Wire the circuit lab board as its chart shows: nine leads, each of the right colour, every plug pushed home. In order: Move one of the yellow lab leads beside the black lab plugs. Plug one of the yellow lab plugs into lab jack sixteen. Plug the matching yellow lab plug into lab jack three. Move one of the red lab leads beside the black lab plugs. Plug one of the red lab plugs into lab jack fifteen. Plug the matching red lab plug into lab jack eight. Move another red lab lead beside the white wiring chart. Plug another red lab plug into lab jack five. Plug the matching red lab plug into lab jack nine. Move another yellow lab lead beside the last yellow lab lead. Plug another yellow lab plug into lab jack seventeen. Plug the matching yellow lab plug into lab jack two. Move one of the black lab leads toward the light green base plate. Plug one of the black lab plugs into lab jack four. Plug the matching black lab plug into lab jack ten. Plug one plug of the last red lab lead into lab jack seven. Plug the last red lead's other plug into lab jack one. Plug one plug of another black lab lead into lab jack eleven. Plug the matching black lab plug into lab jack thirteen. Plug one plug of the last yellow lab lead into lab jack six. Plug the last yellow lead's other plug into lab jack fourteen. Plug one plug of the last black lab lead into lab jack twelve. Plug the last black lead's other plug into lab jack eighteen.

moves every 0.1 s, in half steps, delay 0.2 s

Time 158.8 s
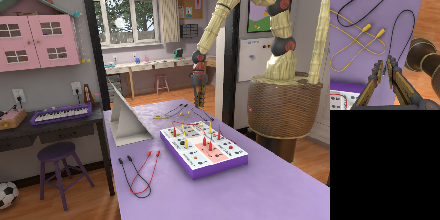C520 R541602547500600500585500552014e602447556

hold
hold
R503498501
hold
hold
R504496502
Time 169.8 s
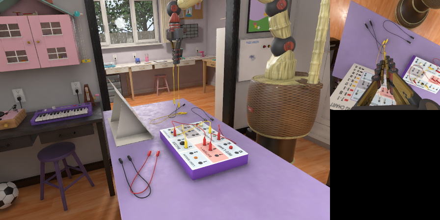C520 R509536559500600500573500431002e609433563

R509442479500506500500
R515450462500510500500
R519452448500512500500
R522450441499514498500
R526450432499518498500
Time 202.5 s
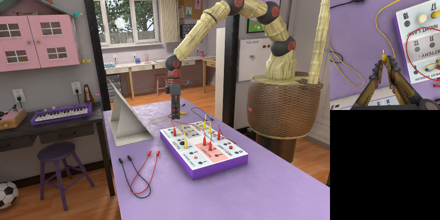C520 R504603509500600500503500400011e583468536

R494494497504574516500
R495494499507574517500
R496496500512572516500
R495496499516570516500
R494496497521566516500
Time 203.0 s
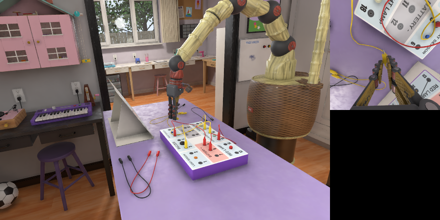C520 R502603508490599506443499418011e585467533

R491496496529550518500
R490496494537532520500
R493506483540516518500
R498518471537506516500
R507528468524502509500
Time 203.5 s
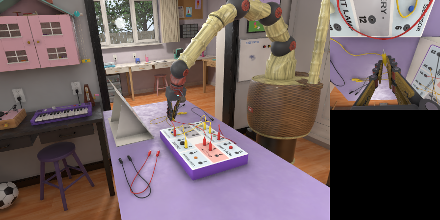C520 R499603507484592536407498462011e585475521

R512528472512500505500
R508514486
R505502497
hold
hold
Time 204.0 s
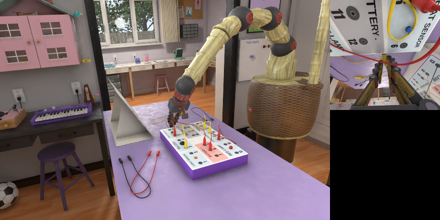C520 R499609500478582553406498465011e585488510

hold
hold
R503496501
R503496501
hold
hold
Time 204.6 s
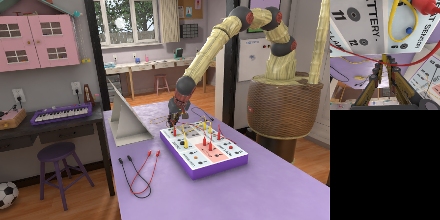C520 R500609499478582553407498464011e585488510

R501494502
R500492500
R502482496495502499500
R505474493492502498500
R506470490489500497500
R509474488488500495500
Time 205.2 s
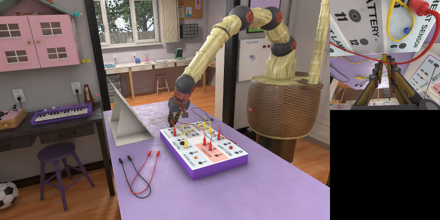C520 R500607498479583551406498465011e585487510

R507474484485500495500
R508478482483500494500
R508482482483500494500
R507486484485500495494
R504490495491500496494
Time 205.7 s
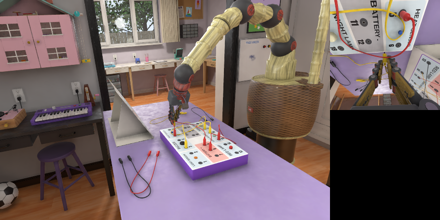C520 R501601494483590540406498465012e587480513

R501488506496500498494
R502468508
R502442503
R503420501
R505416493
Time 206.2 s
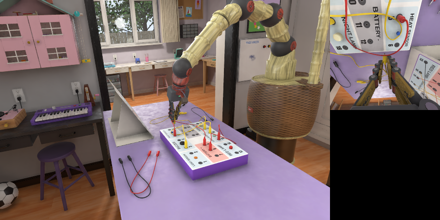C520 R501596493485592535406498465011e587476515

R509426463
R516446431
R521470408
R523488395
R526496391
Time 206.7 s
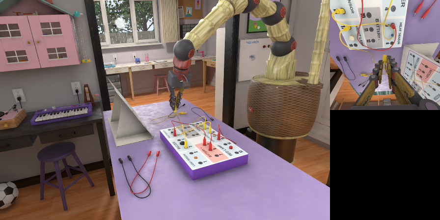C520 R504579482485592535406498465011e592468514

R526496391
R526494393
R525494394
R525494394
R524498397
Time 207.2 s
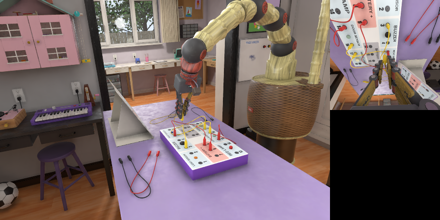C520 R510578453485592536406499465011e594479498

R522514409
R518532427
R514552460
R507566489
R504564507
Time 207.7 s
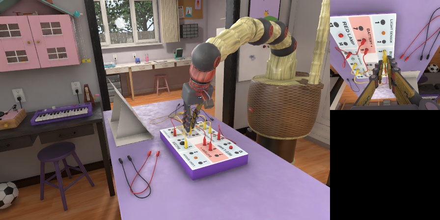C520 R515583427486592536406499465011e595502483

R503548510
R504526507
hold
hold
hold
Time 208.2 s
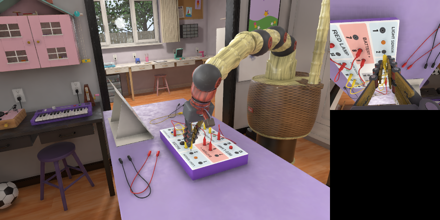C520 R515596426485592536406499465011e594513481

R508498509496500500500
R509502511493500499500
R508500509
R504500507497500499500
R504504507
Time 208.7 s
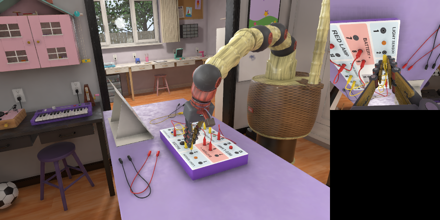C520 R516597427485593533406498465011e594509482

R504506507
R506506506
R506504506
hold
Re493542495
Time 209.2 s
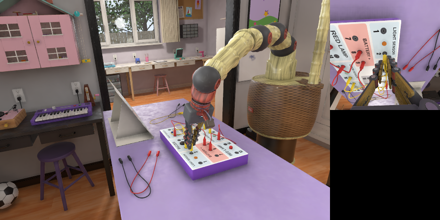C520 R516599427486593533406498465011e594509482

hold
hold
R506506506
R505512504
R505516504502500499500
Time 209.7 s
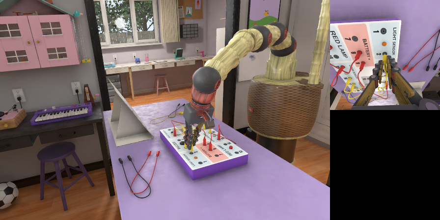C520 R516599427485593532406498465011e594510482

R505520504
R506520506497500499500
R505520509495500499500
R504514511494500497500
R504510511
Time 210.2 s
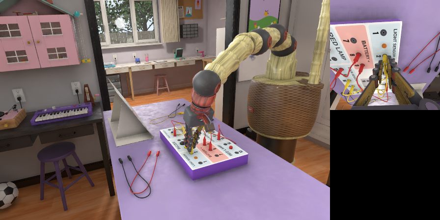C520 R516602427486594532406497465011e594513482

R504504507502500499500
R506500503508500502500
R506498503
hold
hold
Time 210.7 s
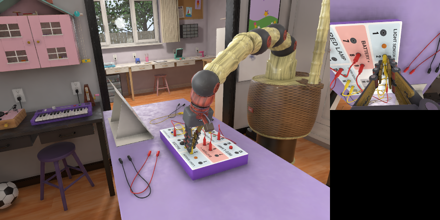C520 R516602427486593533406498465011e594512482

R504498507500500500510
hold
hold
hold
hold
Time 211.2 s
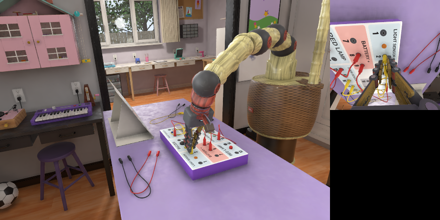C520 R516602427486593533406498465012e594513482

hold
R507484501
R510468497
R511450491497500499505
R511440491495500499500
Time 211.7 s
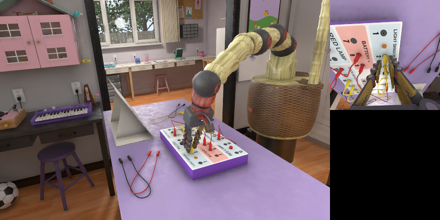C520 R516601427486593533406498465021e594513482

R508434493488500495500
R508432498479500491500
R504438502478500490500
R505452504482500492500
R504474502488500495500
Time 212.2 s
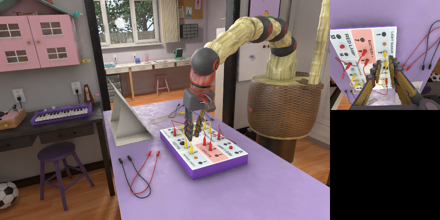C520 R517586424490597522406498465025e595500484

hold
R504494502
hold
hold
hold
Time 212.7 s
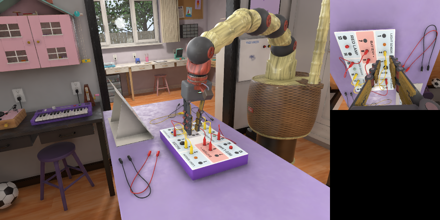C520 R517582423493599516406499465026e594493488

hold
R504496507
hold
hold
hold
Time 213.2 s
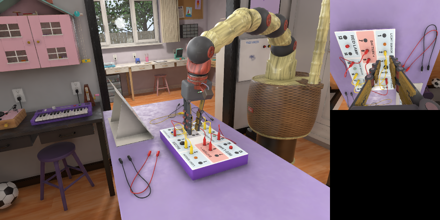C520 R518581424493598516406499465026e594492488

B500502500
B501508500
R504496502 B503517500
B504527500
B505536500
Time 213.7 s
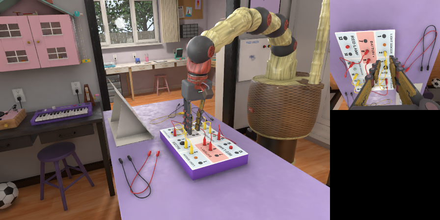C520 R518581422493599515406499465026e594492487

B506543499
B507549499
B508555500
B508559500
B508560500
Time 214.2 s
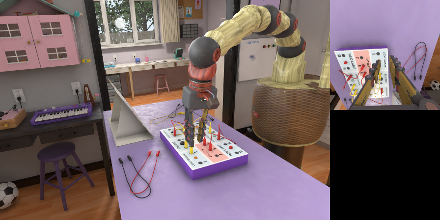C520 R517581400493599516406499465026e594492467

B508561500
B508560500
B508557500
B508553500
B507548500
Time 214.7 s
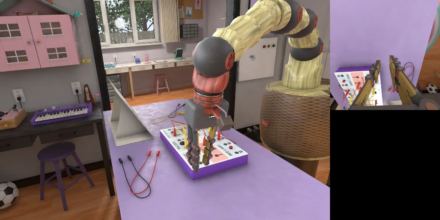C520 R516581370493598516406499466026e593492435

B505541500
B504533499
B504524499
B502515500
hold
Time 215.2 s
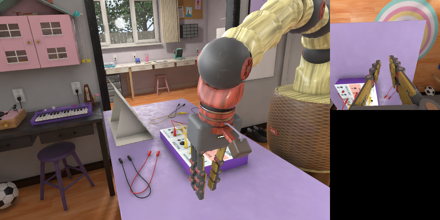C520 R515581345493598516406499466026e592491411

hold
hold
hold
R504500500
hold
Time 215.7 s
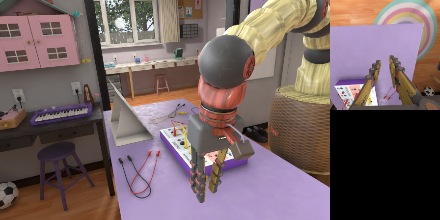C520 R515581343493599516406499466026e592491407

hold
hold
R491496517497480499488
R477498529497458499500
R465496540496440498500
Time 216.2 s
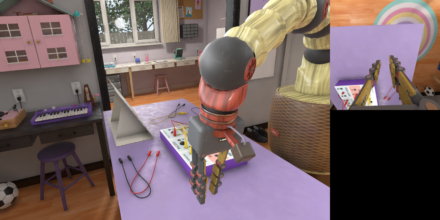C520 R515581343493599516407499464026e592491407

R458496547496428498500
R453496550496422498500
R454496549497420495500
R454496549499420494500
R454498549500420496500
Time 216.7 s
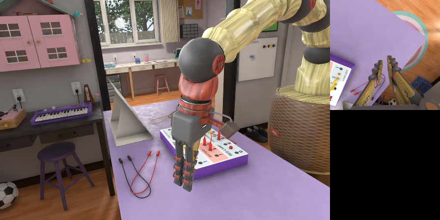C520 R504582354489599506445499416014e589484415

R455498551500422496500
R455496551500422496500
R455496551501420495500
R455496551502420496500
R455498551504420495500
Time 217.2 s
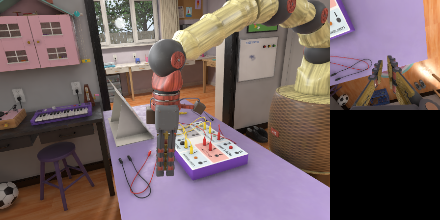C520 R491582366493600498515499401014e581485424

R455500551504420495500
R457510550505422497500
R463526549505428497500
R478556533503450498500
R490578519503474501500
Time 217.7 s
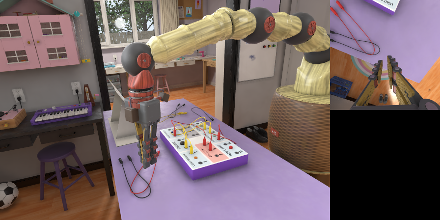C520 R478584379499600499578500437014e571497430

R502574508501490502500
R506550503
R507522505
hold
hold
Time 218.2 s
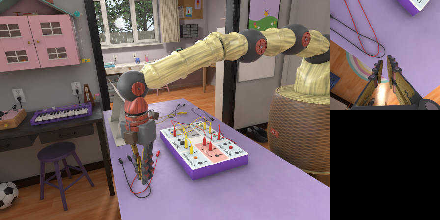C520 R475601382501600500588500452014e567513431

hold
R512522514500488500500
R515548522500476500500
R515564526500472500500
R513560523498476501500
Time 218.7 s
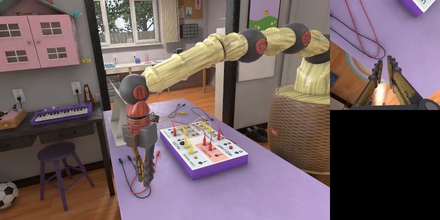C520 R475605383500600500591500458014e567513431

R511548515499486503500
R507534508
R505516504500500500500
R505504504500500500486
R504500502
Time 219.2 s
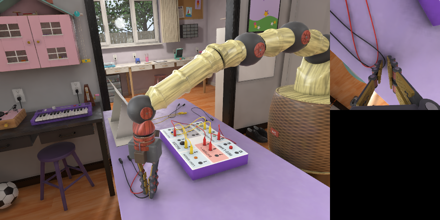C520 R477619386500600500596500471014e567515432

hold
R505502504
hold
hold
hold
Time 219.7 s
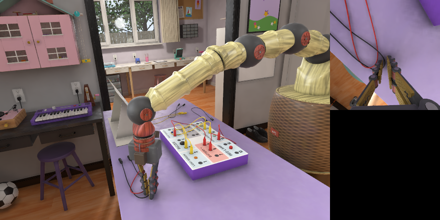C520 R477619386500600500596500471012e567517432

hold
hold
hold
R505496504
R505474504
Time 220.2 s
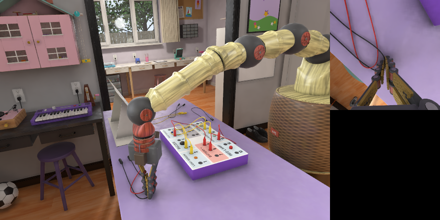C520 R477619386500600500596500471002e567517432

R506448506
R511416512
R520402519
R522396522
R522396522
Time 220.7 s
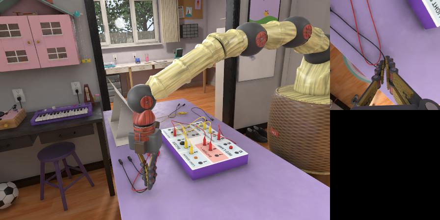C520 R478608388499600500596501471002e568507433

R517396518
R511394512
R507392508
R504392502
R503392501
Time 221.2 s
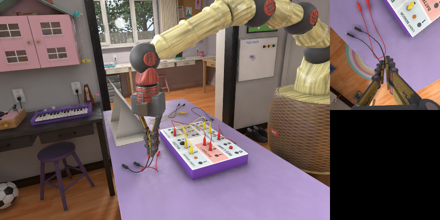C520 R482581392499600500596501471002e574485437

R504396502
R504398502
R504402502
R504406502
R504412502
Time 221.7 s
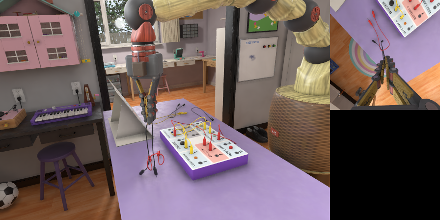C520 R482556392499600500596501471002e577475439

R505426504
R505446504
R505472504
hold
hold
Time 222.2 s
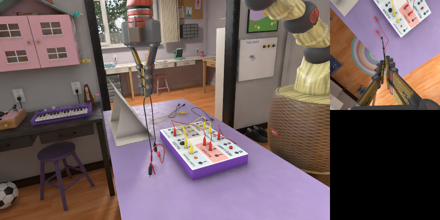C520 R482535392500600500596500471002e577472439

hold
hold
hold
hold
hold
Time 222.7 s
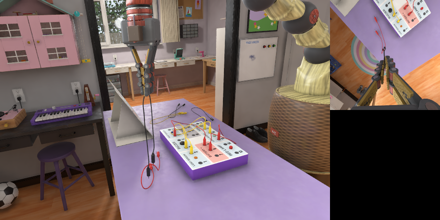C520 R482535392500600500596500471002e577473439

hold
hold
hold
hold
hold
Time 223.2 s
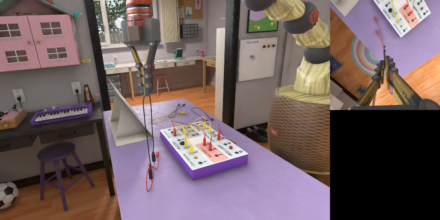C520 R482535392500600500596500471002e577473439

hold
hold
hold
hold
hold
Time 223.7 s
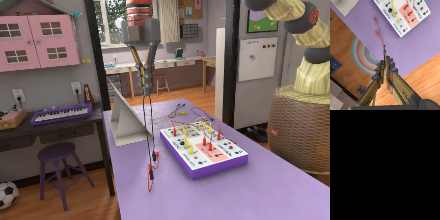C520 R482535392500600500596500471002e577473439

hold
hold
hold
hold
hold
